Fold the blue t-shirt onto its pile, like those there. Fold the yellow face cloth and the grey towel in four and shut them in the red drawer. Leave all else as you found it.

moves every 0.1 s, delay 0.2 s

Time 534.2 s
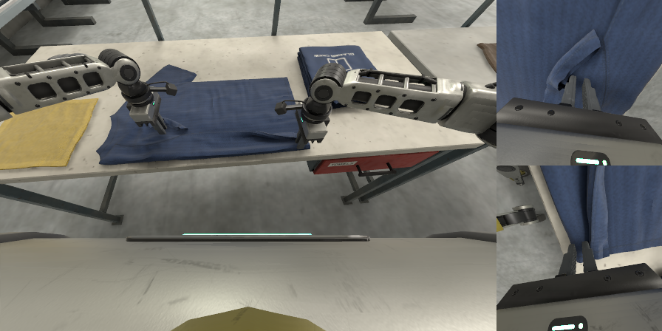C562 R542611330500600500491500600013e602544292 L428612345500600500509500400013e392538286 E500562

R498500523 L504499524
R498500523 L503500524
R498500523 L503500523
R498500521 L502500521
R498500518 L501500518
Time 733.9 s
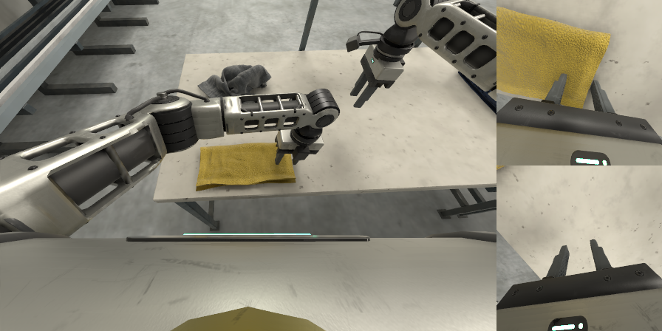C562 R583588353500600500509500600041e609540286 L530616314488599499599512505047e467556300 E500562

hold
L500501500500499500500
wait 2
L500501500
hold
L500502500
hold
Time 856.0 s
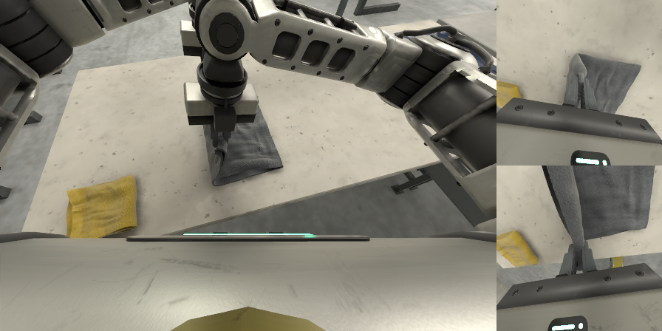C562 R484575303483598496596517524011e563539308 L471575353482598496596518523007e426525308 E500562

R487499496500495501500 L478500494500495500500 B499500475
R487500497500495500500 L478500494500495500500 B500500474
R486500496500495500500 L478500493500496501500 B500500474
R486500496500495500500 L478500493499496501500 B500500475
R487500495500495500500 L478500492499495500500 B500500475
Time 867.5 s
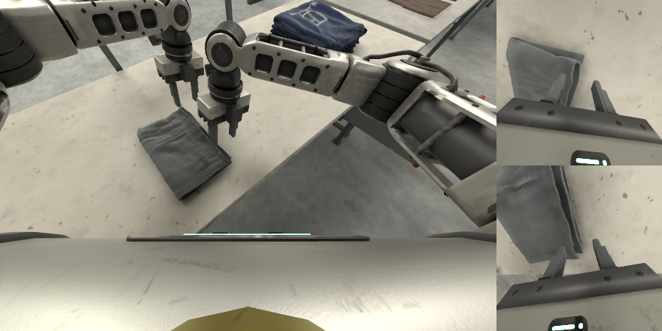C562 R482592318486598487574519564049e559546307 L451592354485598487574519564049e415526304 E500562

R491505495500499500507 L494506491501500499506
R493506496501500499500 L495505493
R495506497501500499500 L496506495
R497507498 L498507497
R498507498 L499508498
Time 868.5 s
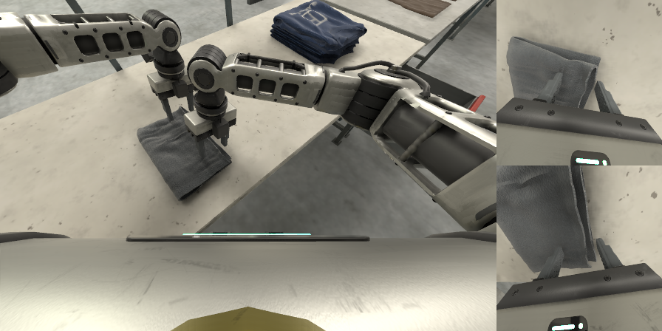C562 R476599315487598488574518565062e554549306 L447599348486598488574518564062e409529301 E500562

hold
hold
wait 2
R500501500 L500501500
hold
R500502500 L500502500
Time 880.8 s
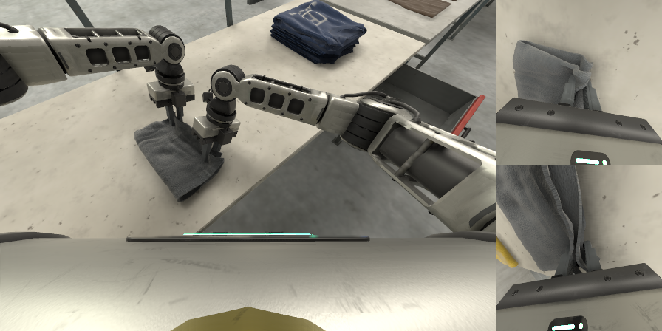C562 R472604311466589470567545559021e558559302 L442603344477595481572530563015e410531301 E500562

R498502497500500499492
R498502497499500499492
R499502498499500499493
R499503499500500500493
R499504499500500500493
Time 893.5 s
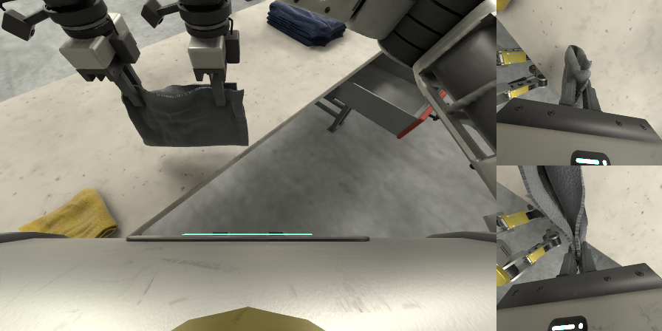C562 R486563323500600500499500600010e556522310 L442563323500600500499500600014e386514279 E500562

R501500500500500500500 L501500500 B499500451
R501500500 B499500442
L501500500500501500500 B500500435
R501500500500501500500 B500500429
B500500424
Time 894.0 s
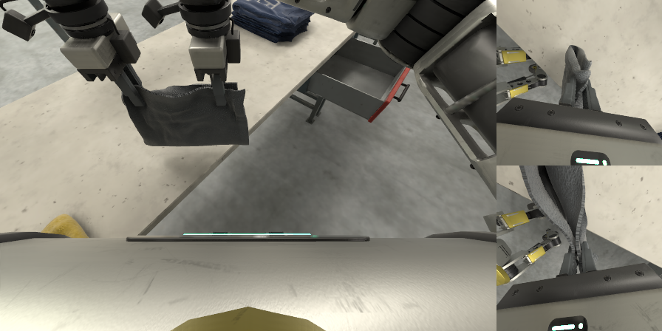C562 R486563323500600500499500600010e556522311 L443563323500600500499500600014e386514279 E500562

L500500500500501500500 B500500421
R501499500500501500500 B500500419
B500500419
R500500500 B500500421
Re499496500 L500499500500502500500 B500500425
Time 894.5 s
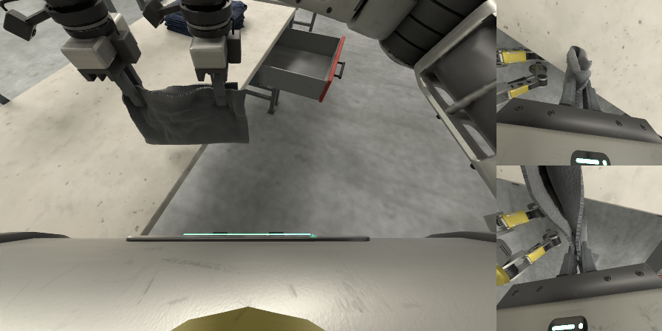C562 R487563323500600500499500600010e556522310 L443563323499600500499500600014e386514279 E500562

B500500429
B500500435
B500500443
B500500452
B500500461
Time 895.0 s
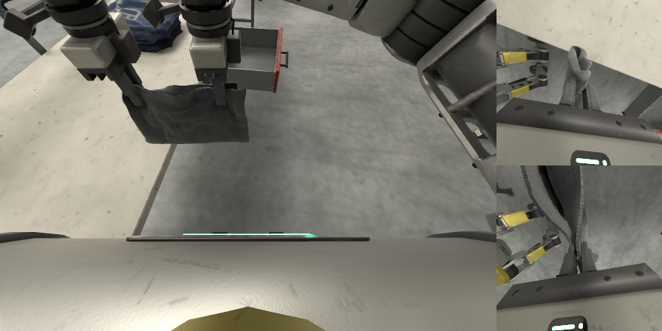C562 R487563323500600500499500600010e556522310 L442563323499600500500500600014e386514279 E500562

R499500500 L499500499 B500500472
L499500499500500500500 B500500483
hold
hold
B500500500
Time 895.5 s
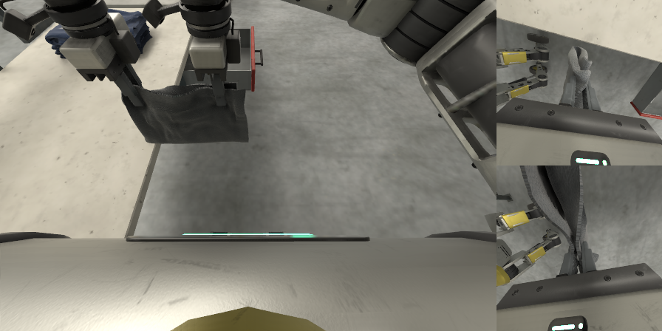C562 R486563323500600500499500600010e556522310 L442563323499600500500500600014e386514279 E500562

hold
B502500499
B508500500
B516500500
B524500500
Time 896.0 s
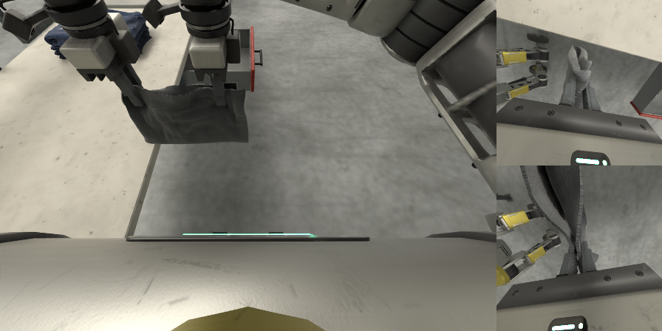C562 R486563323500600500499500600010e556522311 L442563323499600500500500600014e386514280 E500562

B531500500
B538500500
B544500500
B550500499
B555500499
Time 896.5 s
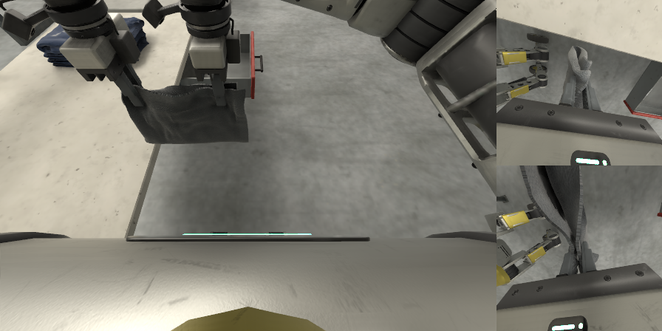C562 R486563323500600500499500600010e556522311 L442563323499600500500500600014e386514279 E500562

B560500500
B564500500
B567500500
B570500500
B572500500
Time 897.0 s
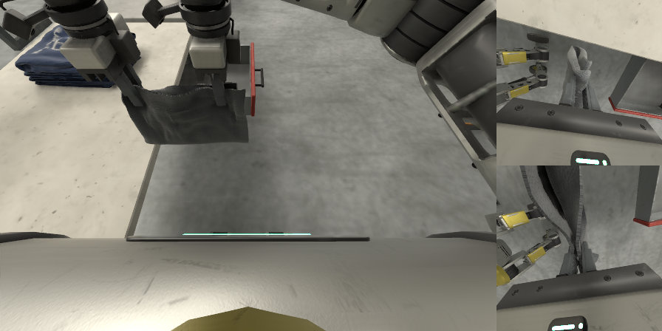C562 R486563323500600500499500600010e556522310 L442563323499600500500500600014e386514279 E500562

B573500499
B573500499
B572500500
B571500500
B569500500
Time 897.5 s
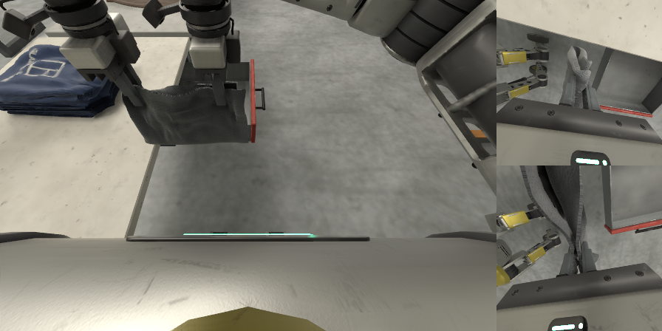C562 R486563323500600500499500600010e556522310 L442563323499600500500500600014e386514279 E500562

B566500499
B562500499
B558500500
B553500500
B548500500
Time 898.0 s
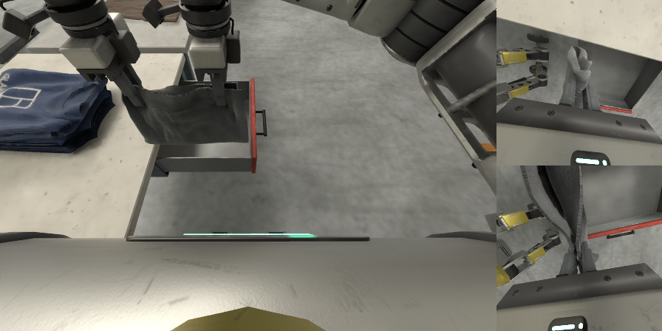C562 R486563323500600500499500600010e556522310 L442563323499600500500500600014e386514279 E500562

B542500500
B535500500
B528500500
B520500500
B513500500
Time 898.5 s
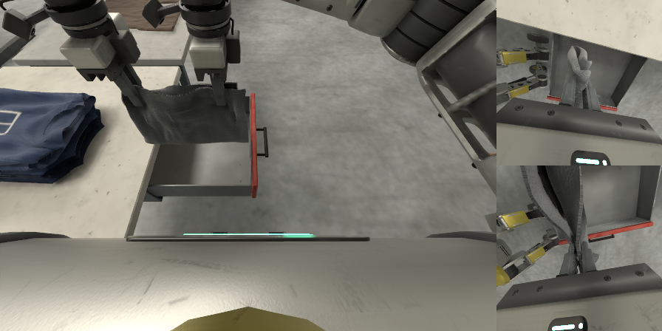C562 R486563323500600499499501600010e556522310 L442563323499600500500500600014e386514279 E500562

hold
hold
hold
B501500500
hold
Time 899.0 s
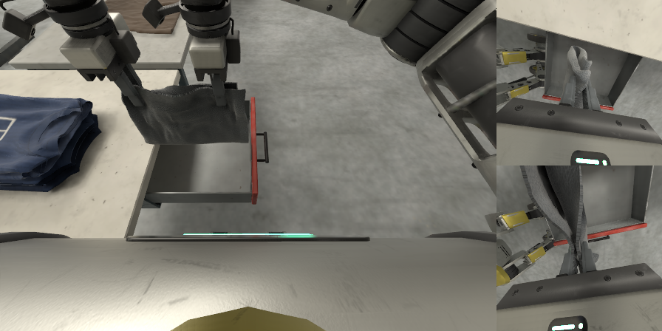C562 R486563323500600500499500600010e556522311 L442563323499600500500500600014e386514279 E500562

hold
hold
hold
hold
R501503494 L501503494
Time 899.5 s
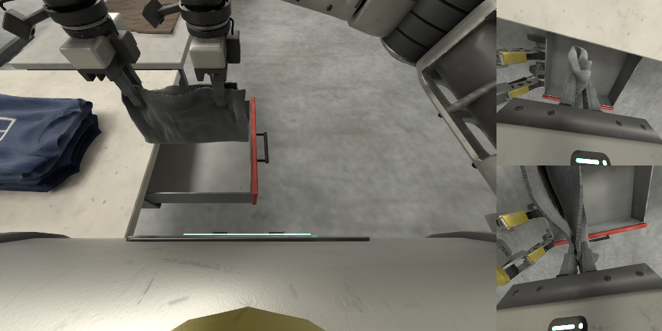C562 R486563323500600500499500600010e556522310 L442563323499600500500500600014e386514279 E500562

R502507488 L502507488
R503509486 L502509485
R502509487 L502509486
R502509487 L501509487
R501509487 L501509487
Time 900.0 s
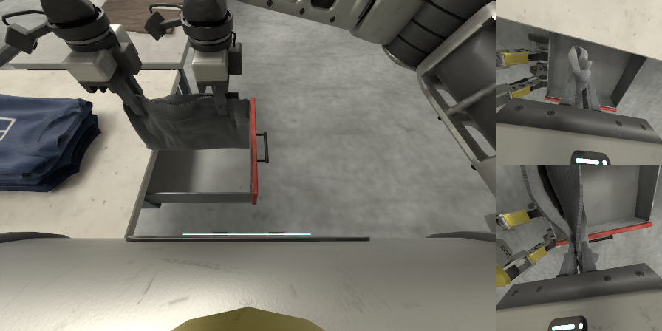C562 R487567318500600500499500600010e558524310 L443567318499600500500500600014e384516277 E500562

R501509488 L501510488
R501509489 L501510489
R501510490 L500510490
R500510490 L500510490
R500510491 L500510491
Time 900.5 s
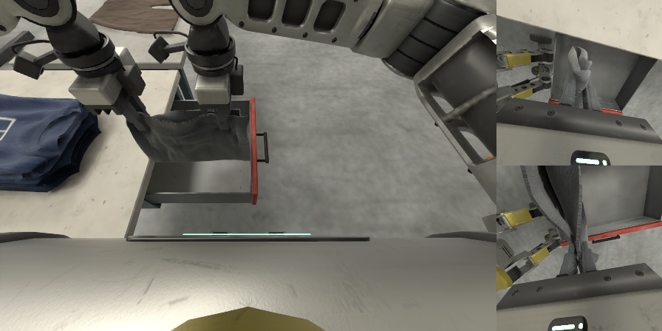C562 R488572312500600500499500600010e559527310 L443572312499600500500500600014e382518274 E500562

R500510492 L500510491500501499500
R499511492 L499510492
R497511492 L497511492
R495511493 L495511493
R494511494 L494511494
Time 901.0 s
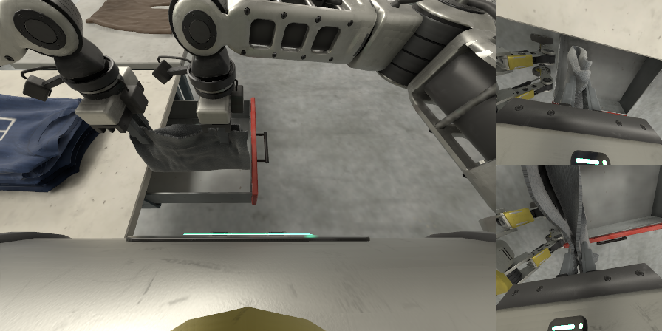C562 R487578307500600500499500600010e559530310 L443577307500600500500500600014e380520271 E500562

R494512495 L495512495
R496512496 L496512496
R498513497 L497513497
R499513498 L498513498
R499514499 L499514498
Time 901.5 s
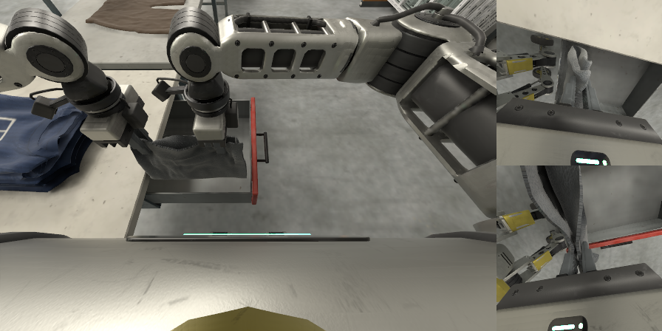C562 R485584305500600500499500600010e556534310 L441584305500600500500500600014e378523268 E500562

R499515499 L500515498
R500515499 L500515499
R500515499 L500516499
R500516499 L499516499e501501502
R499517499 L499517499
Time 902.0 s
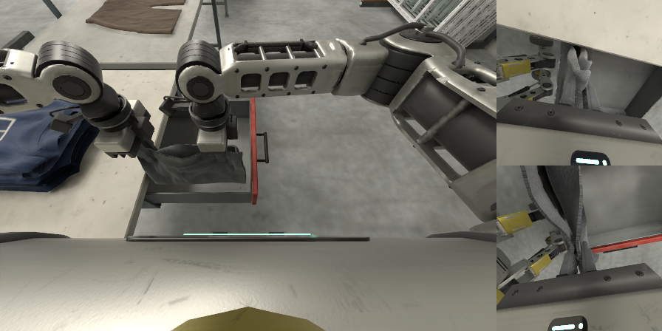C562 R485592304500600500499500600010e556538309 L440592304500600500500500600014e378526268 E500562

R500517499 L500517500500500500500
R500517499e500505499 L500518499
R500519499 L500518499
R500518500 L500517499
R500511500 L500511500
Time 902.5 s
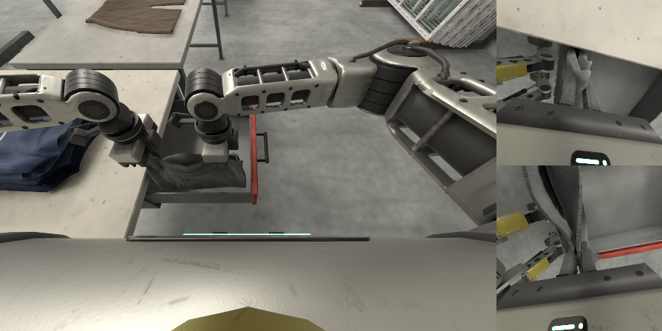C562 R484601304500600500499500600010e556542308 L440601303500600500499500600014e379528269 E500562

hold
R500500500
hold
hold
hold
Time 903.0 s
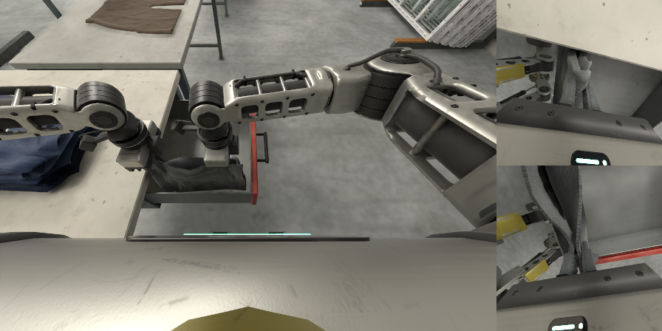C562 R484604304500600500499500600010e556543308 L440604303500600500499500600014e379529270 E500562

hold
hold
hold
hold
hold
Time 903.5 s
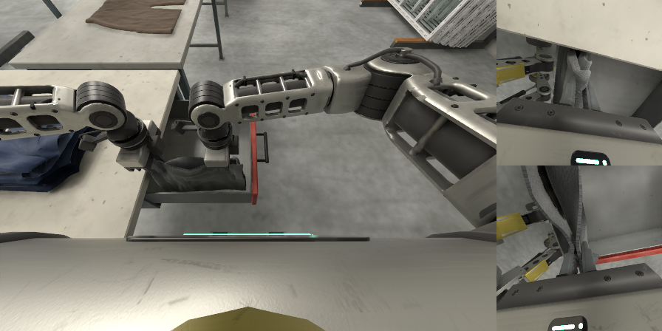C562 R484604304500600500499500600010e556543308 L440604303500600500499500600014e379529270 E500562

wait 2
R501504502501501500500 L500504502
R501509504 L501509504
R501511506 L501511506
R501510508 L501510507
R501509509 L501509508499501500500
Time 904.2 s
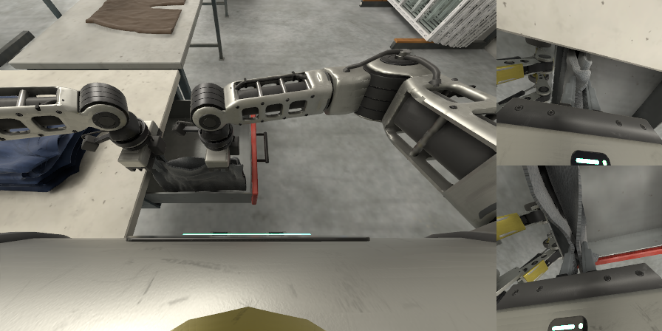C562 R485607305500600500500500600010e556545308 L440607305500600500499500600014e380530271 E500562

R501509510499501501500 L501509510
R501509512 L501509511498501500500
R501508512498501500500 L501508512
R501508512 L501508512498501500500
R501508512498501500500 L501508512
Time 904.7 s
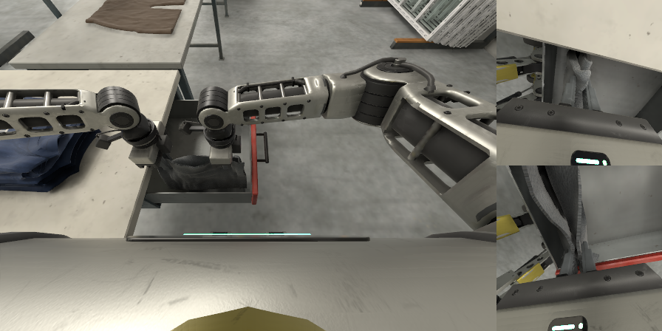C562 R485612311500600498500502600010e557547307 L441612310500600498500502600014e383532276 E500562

R501509511 L501509511498501500500
R500509510498500500500 L500509510498500500500
R500510510498500500500 L500510510498500500500
R500510510497501500500 L500510510497501500500
R500510510497501500500 L501510509497501500500
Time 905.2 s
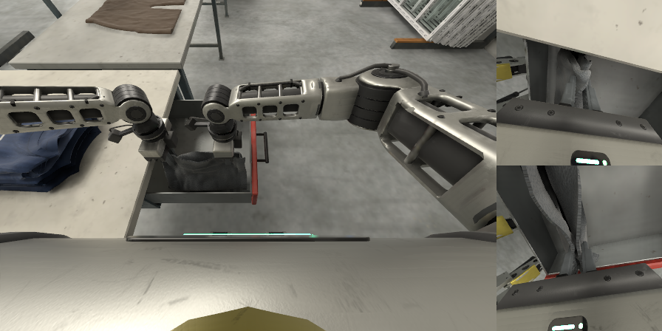C562 R485616316500600495499505600010e555549306 L441616316500600495499505600014e387534281 E500562

R500510509 L500510509497500500500e508502509
R501510508498501500500 L500511508e508501509
R501511508497501500500 L500511508498501500500e508504508
R500511508497500500500 L500511507497501500500
R500510507497500500500 L500510506497500500500
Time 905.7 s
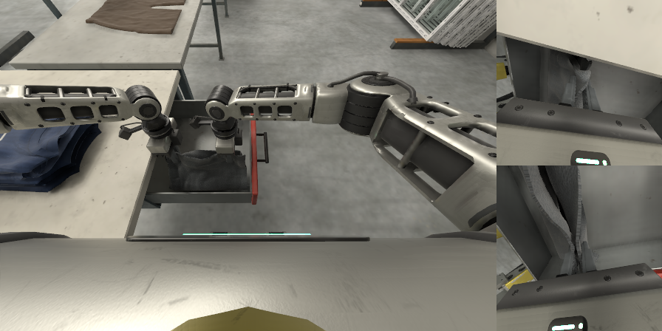C562 R486622321500600491500509600010e553552305 L441622321500600491500509600014e391536285 E500562

R500511505 L500511505497500500500
R500511505498501500500 L500511505497500500500
R500511505497500500500 L500511505497500500500
R500510505497500500500 L500511505497501500500
R500510504497500500500 L500510505497500500500
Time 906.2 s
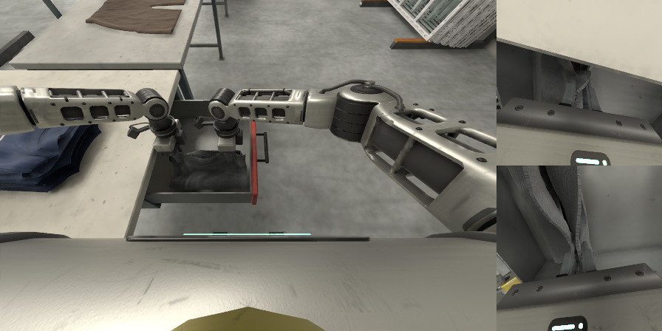C562 R486628325500599487500513599010e549555304 L441628324500599486499514599014e395540288 E500562

R500511504497500500500 L500510504497500500500
R500511504497500500500 L500511503497500500500
R499511504497500500500 L500511503497500500500
R500511504497501500500 L500511503497500500500
R500510503 L500510502
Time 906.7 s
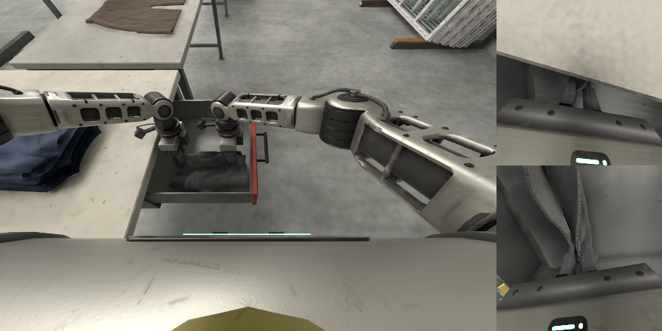C562 R485634327500598482499518598010e544557302 L441634326500598482500518598014e399544291 E500562

R500507501499500500500 L500507501
L500503500499500500500
hold
hold
R501500500
